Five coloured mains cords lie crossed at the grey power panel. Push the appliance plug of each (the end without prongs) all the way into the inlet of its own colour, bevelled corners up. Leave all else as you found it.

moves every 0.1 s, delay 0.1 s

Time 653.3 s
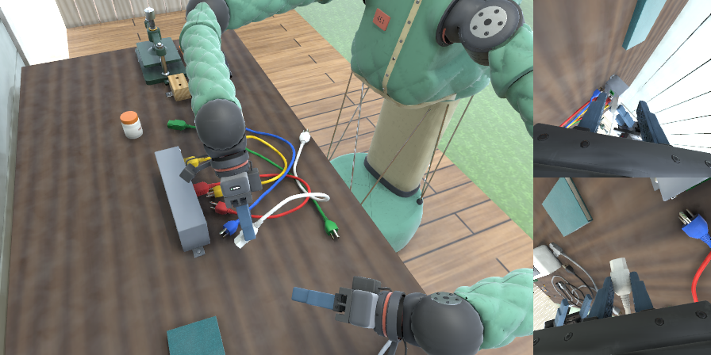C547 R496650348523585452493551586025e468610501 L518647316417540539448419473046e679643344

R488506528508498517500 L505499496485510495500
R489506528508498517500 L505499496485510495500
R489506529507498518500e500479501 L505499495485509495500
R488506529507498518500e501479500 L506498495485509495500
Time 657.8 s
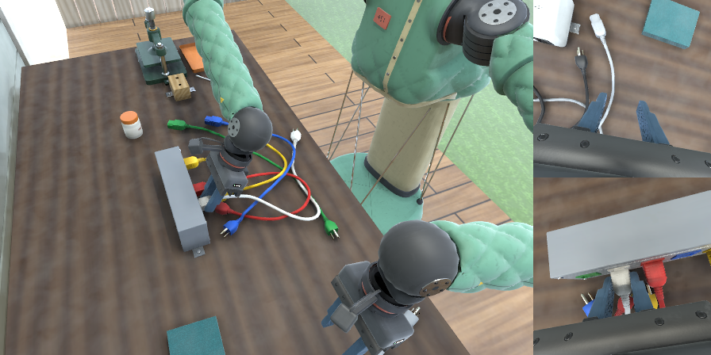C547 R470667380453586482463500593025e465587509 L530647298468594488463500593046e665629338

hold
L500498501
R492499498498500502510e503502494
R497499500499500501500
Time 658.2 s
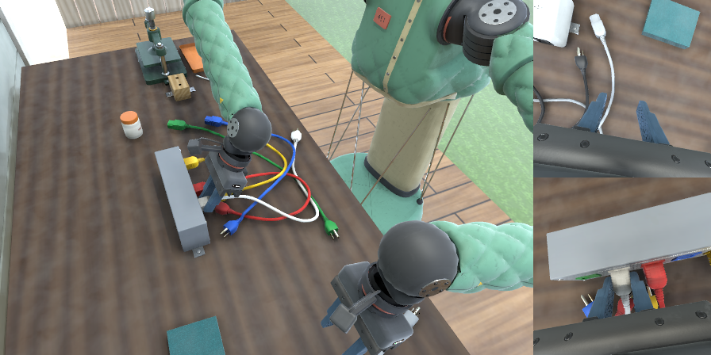C547 R470667380453586482463499593025e465587509 L530647298468594488463500593046e664629338

R501499502
hold
hold
R503495502 L502496503
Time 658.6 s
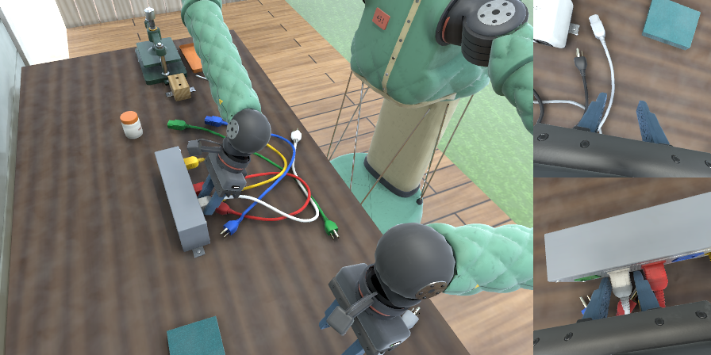C547 R469668380452586482463499593035e465586509 L530648297469594488463500593046e665629338

R502493502500500500500
R502488502
R502483504
R501482510500502499500 L500498501
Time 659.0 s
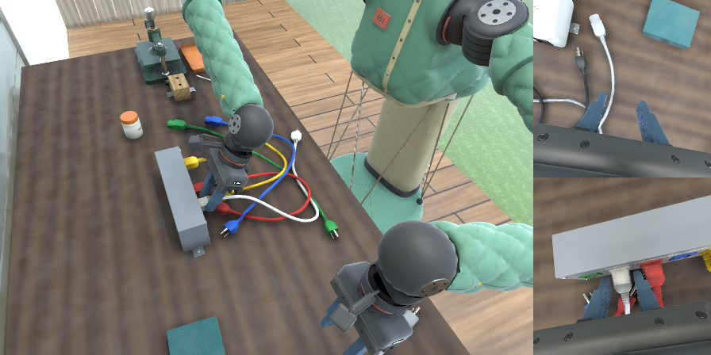C547 R471664380452586482463499593035e465585509 L530648298468594488463500593046e665628338

R500483518500504497511e497494508
R499485531500506496500
R499489543501508496500
R497494549501508496500e486500530
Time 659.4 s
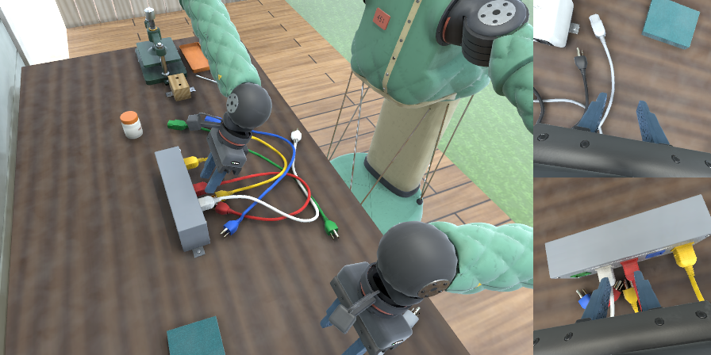C547 R471658390455588485470501595045e462580516 L530648298468594488463500593046e665629338

R497498552501508495500e486501533
R498500552501509495500e486503535
R498500552501509495500e487505535
R498499552501508495500e489503535
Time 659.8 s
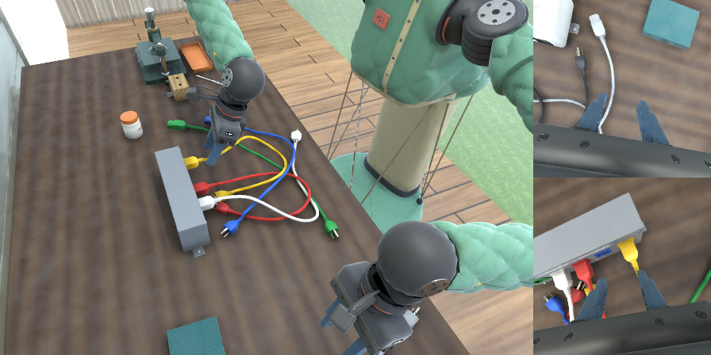C547 R470657410459591490481502598046e456579534 L530648298469594488463500593046e665629338

R498500552501508495500
R498500553501509495500
R498500552501509495500
R498500552501508495500e494505538
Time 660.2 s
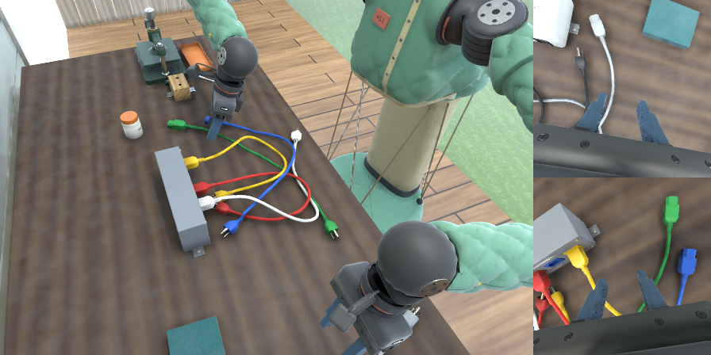C547 R470657435465594496495502600046e451579553 L530648298468594488463500593046e665629338

R498503550501508495500e495506538 L501498501
R498511548502509495500e495511536
R499518541502508496500e496514529
R499518531501506497500e498512519 L500499501
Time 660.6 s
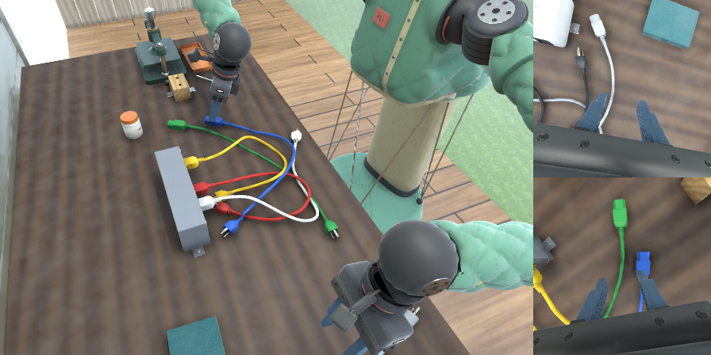C547 R469661456472596501507501600046e449581572 L530647298468594488463500593046e665628338

R500513520500504498500e498511513
R500506510
hold
hold
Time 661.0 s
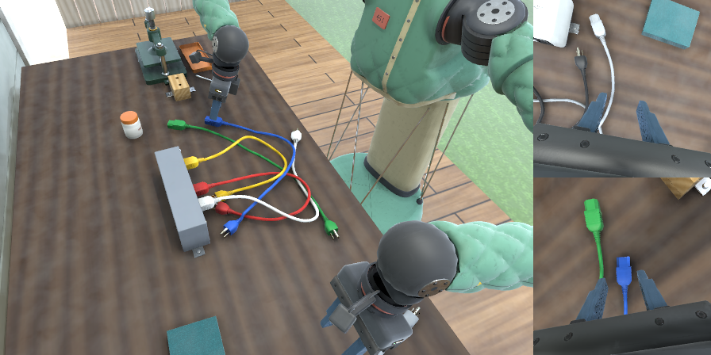C547 R469666463474597503512501599046e449585580 L530648298469594488463500593046e665629338

R500500502501503500494
R500503502501507500500
R500507502500510499500
R500510502500511499500
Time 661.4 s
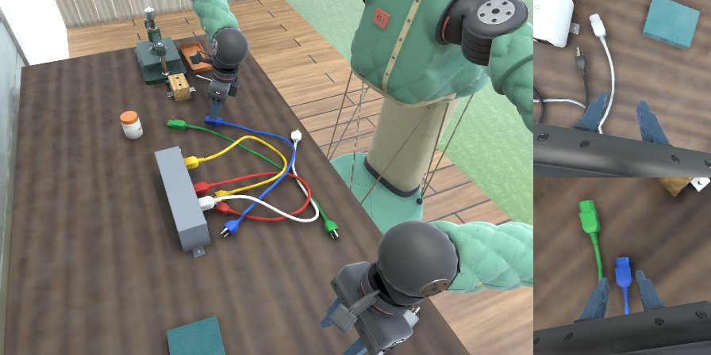C547 R469667463474596505517500598040e449585579 L530648298468594488463500593046e665629338

R500513502500508500500
R500515502500504500500
R500513502
R500509501
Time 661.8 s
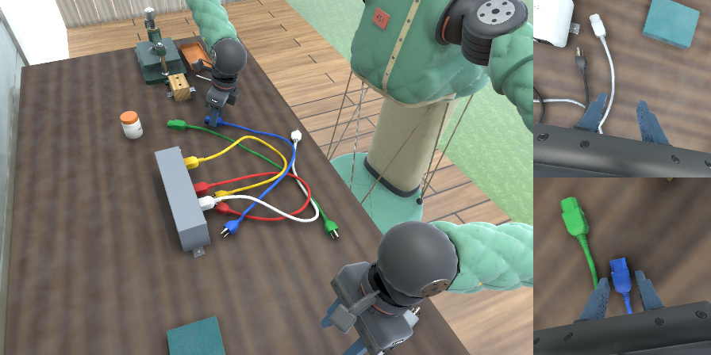C547 R469674463476597508529499596040e448589577 L530648298469594488463500593046e665629338

R501504501
Re500500494
hold
R500498501500500500475
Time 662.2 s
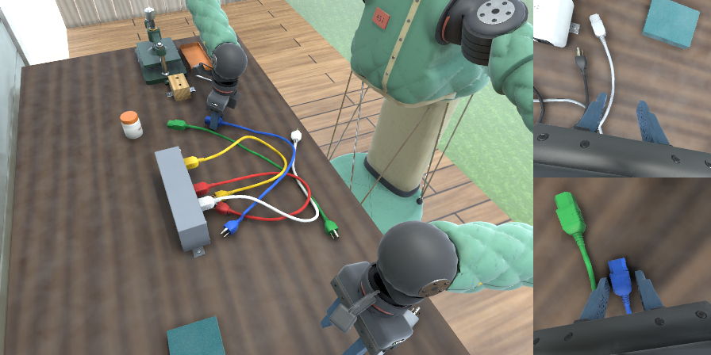C547 R469675463476597508529499596040e448590577 L530648298469594488463500593046e665629338

hold
R500499501
hold
hold
